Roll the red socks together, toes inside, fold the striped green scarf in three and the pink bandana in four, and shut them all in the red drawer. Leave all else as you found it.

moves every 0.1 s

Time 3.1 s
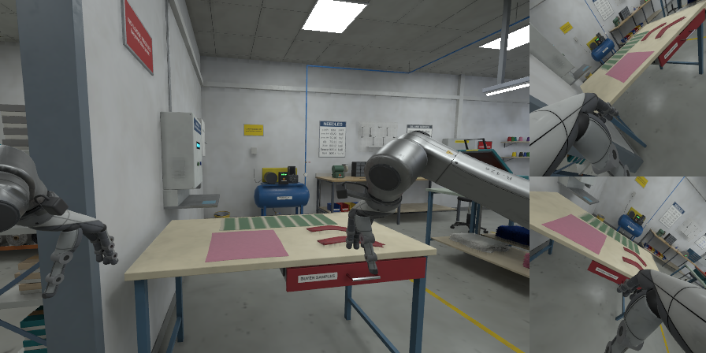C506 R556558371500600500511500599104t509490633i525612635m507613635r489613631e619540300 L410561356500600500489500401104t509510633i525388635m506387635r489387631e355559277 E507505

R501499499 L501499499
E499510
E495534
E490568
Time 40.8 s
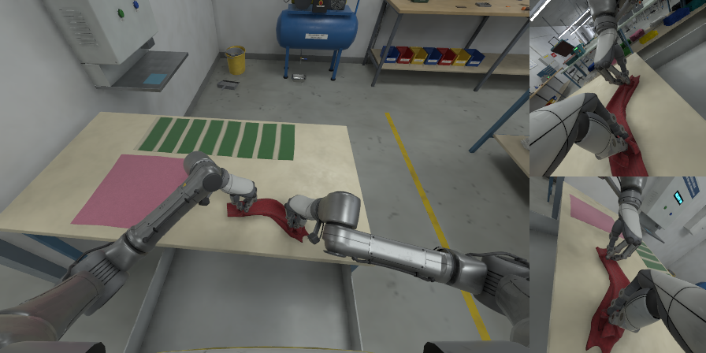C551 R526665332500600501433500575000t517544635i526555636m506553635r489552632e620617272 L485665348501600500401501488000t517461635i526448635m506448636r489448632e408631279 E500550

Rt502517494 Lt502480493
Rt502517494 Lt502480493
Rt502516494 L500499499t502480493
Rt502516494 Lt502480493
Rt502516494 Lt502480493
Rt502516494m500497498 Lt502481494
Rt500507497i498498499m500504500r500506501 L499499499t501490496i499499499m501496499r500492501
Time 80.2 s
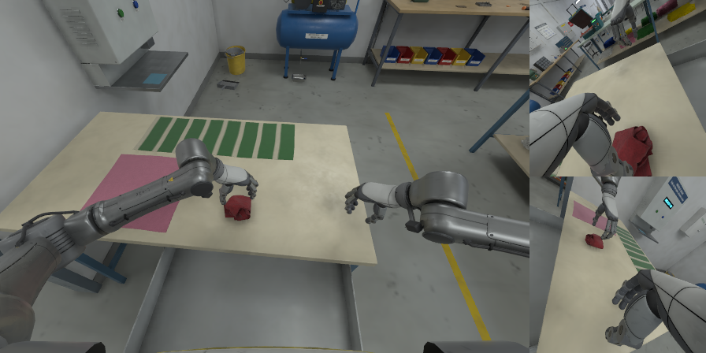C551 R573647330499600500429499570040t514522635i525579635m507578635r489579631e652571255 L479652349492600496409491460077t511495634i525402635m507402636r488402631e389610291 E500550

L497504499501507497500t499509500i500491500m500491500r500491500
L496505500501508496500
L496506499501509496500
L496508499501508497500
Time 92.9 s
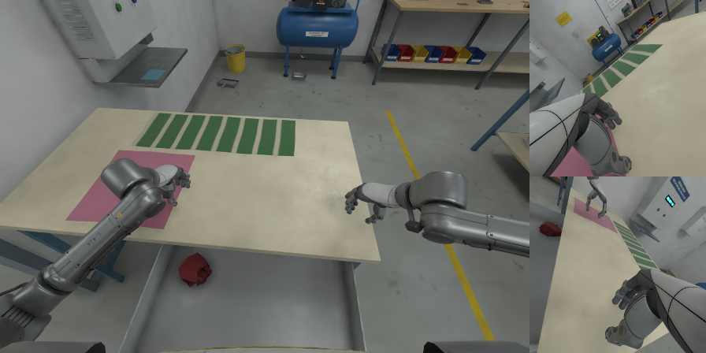C551 R573647331500600500429500570040t514522635i525579635m507578635r489579631e652570256 L432650352500600500480500402057t513486634i525413635m507412636r489412631e381624256 E500550

R495500505t501504500i500499500m500499500r500499500 L499500504t501497500i500501500m500501500r500501500
R491500511500502500500t501507500i500495500m500495500r500496500 L499500509500499500500t501493500i500504500m500505500r500505500
R485500519500504500500t501507500i500492500m500492500r500492500 L499500517500498500500t502491500i500508500m500508500r500508500
R479501528500505500500t501506500i500495500m500495500r500490500 L498500524500498500500t502490500i500510500m500510500r500510500
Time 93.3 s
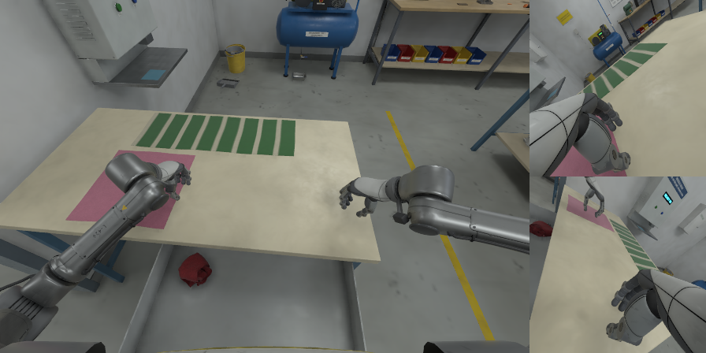C551 R569648336499600500431500572030t515528635i525574636m507574635r489575631e650576260 L432650357500600500481500402047t513480634i525417636m507417636r489417631e382624260 E500550

R473502536500507500500t501505500i500495500m500495500r500495500 L498501530500498500500t502490500i500511500m500511500r500511500
R469502541500508499500t500502500i500499500m500499500r500496500 L497501534500497500500t502490500i500511500m500511500r500511500
R467501542501508499500t500506498i499496499m500497499 L498501536500497499500t501492500i500506500m500506500r500505500
R467501542501508500500t500502500i500497500m500497500 L498500536500497499500t500497500i500505500m500505500r500505500
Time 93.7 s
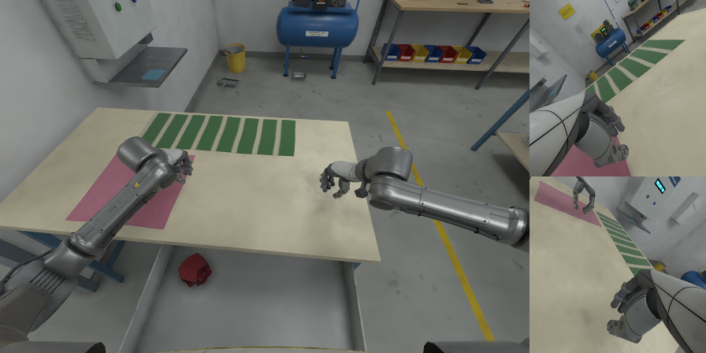C551 R555649355500600499440501580018t516534634i525569635m507569635r489568631e639589276 L431651373501600499485499401022t516468634i525430636m507430636r489429631e387623271 E500550

R468502542501509500500t500504499i500498500m500499500 L498500535500497500500t500497500i500503500
R468502542501509500500t500507498i500496499m500498499 L498500535501497500500t500498499i500503499m500503499
R468502542500508500500t500499500i500499500m500499500 L498500536501497500500t500499500i500501500
R468501542500508499500 L498500536
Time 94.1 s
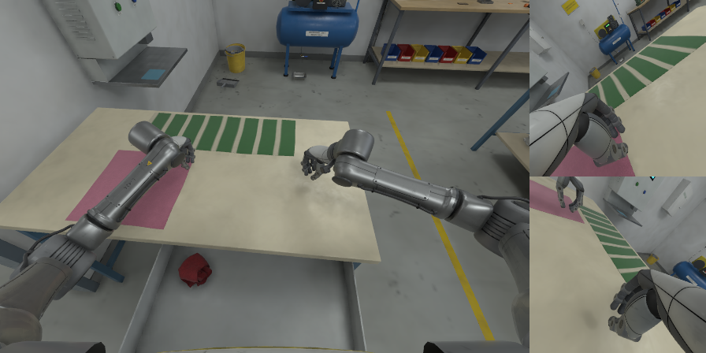C551 R541650374499600498451502587013t516537633i525566635m507567635r489568631e622598292 L430652390501600498490498401017t516466634i525433635m507433635r489432631e393619283 E500550

R468501542501508499500 L498501536501498500500
R468502542501508500500e454505532 L498501536501497500500
R469502542501509500500e452502531 L498500536500497500500t500499500
R469501543501509500500e449500529 L498500536500497501500
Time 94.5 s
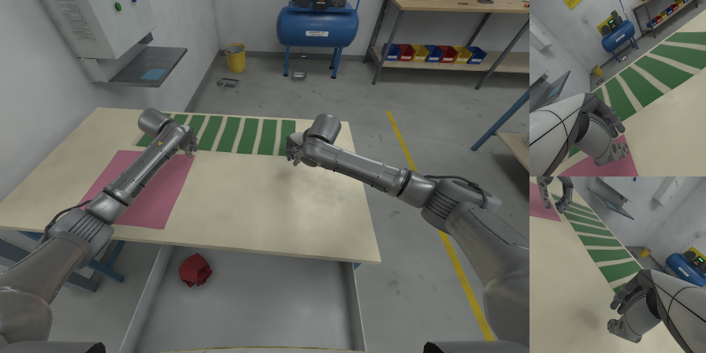C551 R527651393500600497463502593016t516534634i525567635m507567635r489568631e602600306 L430653406501600497493497400017t516466634i525433636m507433635r489432631e401614296 E500550

R468502543501508500500e446497528 L499500536501497501500
R469502542502508500500 L499500535501497500500
R470502540502508500500 L499501534501497500500
R472503537501508500500 L499502532501497500500
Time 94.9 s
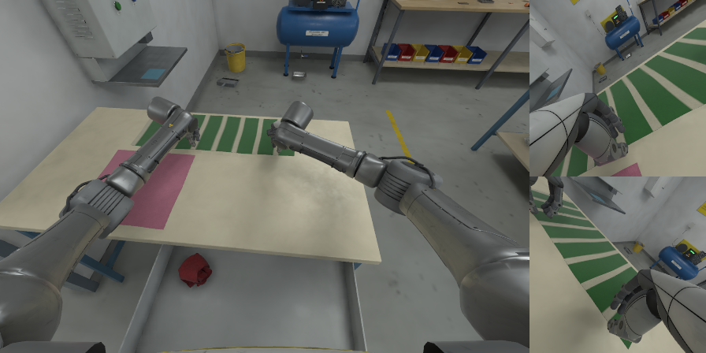C551 R515652410499600497472503596017t516534634i525567635m507567635r489568631e579598317 L429653420502600497497497400017t516466634i525433636m507433635r489432631e411605309 E500550

R479507530501507499500 L499506525
R485511522502505499500 L500510517501498501500
R492515512 L500514509
R498517505 L500516503
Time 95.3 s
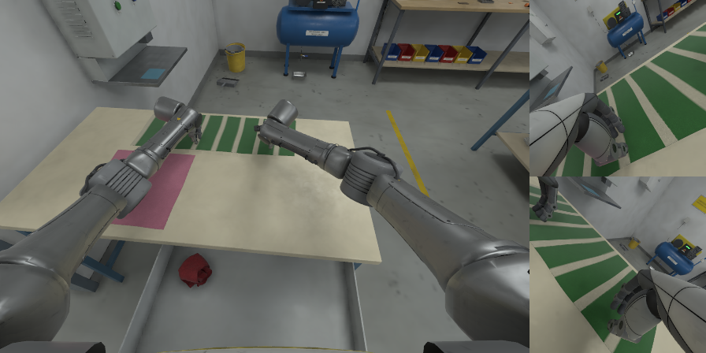C551 R507657420500600497480503598017t516534634i525567635m507567635r489568631e559594321 L429658429502600497500497400017t516466634i525433636m507433635r489432631e422598317 E500550

R501516500 L501515499
R502512499 L501512497
R502507498 L502506497
hold
